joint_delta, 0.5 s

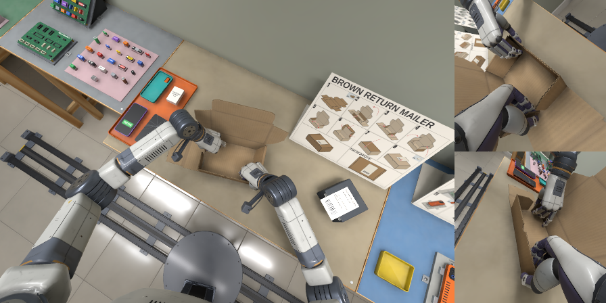R joints 18 27 -34 110 38 -76 -8, 463 -101 837, -6 -8 -99, 66 75 -10, 27, tips 16 26 124, 21 71 125, 4 65 125, -13 68 121, -26 68 109. L joints 42 22 -50 79 60 -76 -62, 562 88 823, 19 21 -96, 10 97 23, 0, tips 18 -37 124, 22 -52 126, 4 -50 126, -19 -106 124, -28 -49 110. Torso joints 751. Base. Camera 303 -37 1645, 30 5 -95, 24 -97 2

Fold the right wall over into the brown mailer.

R506528502485575522410519t499490500i500507500m500512500r501512500l498514499 L509486487468490492499500t502486496i499508497m500502500r499496499l500500500
